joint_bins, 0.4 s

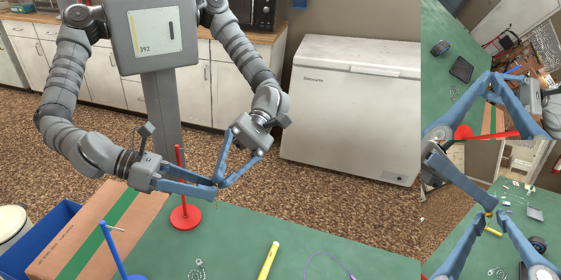R joints 53 24 -39 71 -99 54 -86, 749 -47 217, 47 83 -29, 86 -37 35, 23. L joints 50 17 -38 77 -119 47 -2, 755 -21 238, 58 -78 -25, -50 -58 64, 0. Camera 1142 -181 646, -76 27 -59, 36 93 -3

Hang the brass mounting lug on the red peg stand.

128 128 128 128 128 128 128 15 128 128 128 128 128 128 128 0
